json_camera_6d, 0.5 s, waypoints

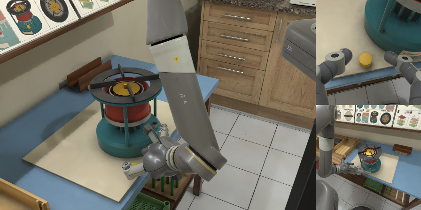R -57 156 925, -57 14 81, 68 -48 56, 53, tips 0 -40 176, 30 125 157, 0 37 178, -30 123 159. Base. Camera 716, 0 -83 -56
{"arm": {"position": [-0.057, 0.156, 0.925], "rotation": [-0.471, -0.864, -0.176, 0.675, -0.482, 0.558], "gripper": 0.053, "thumb": [0.000, -0.040, 0.176], "index": [0.030, 0.125, 0.157], "middle": [0.000, 0.037, 0.178], "ring": [-0.030, 0.123, 0.159]}, "base": [0.000, 0.000, 0.000]}

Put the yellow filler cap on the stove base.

{"arm": {"position": [-0.061, 0.170, 0.939], "rotation": [-0.479, -0.860, -0.173, 0.675, -0.487, 0.555], "gripper": 0.044, "thumb": [0.000, -0.035, 0.176], "index": [0.030, 0.125, 0.156], "middle": [0.000, 0.033, 0.178], "ring": [-0.030, 0.125, 0.157]}, "base": [0.000, 0.000, 0.000]}
